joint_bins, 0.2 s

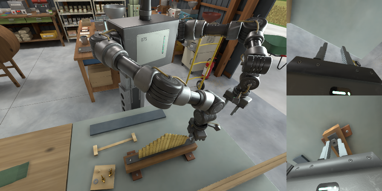R joints 86 -6 -114 68 -67 5 108, 537 1 108, 0 0 -100, 85 -53 0, 23. L joints 102 28 -116 93 -69 10 64, 561 240 221, 0 -1 -100, -100 0 0, 44. Torso joints 856. Base. Camera 680 -451 769, -60 43 -67, 57 82 3

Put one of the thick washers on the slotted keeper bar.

128 128 128 127 128 128 128 44 128 128 128 128 128 128 128 101 128 128 128 128
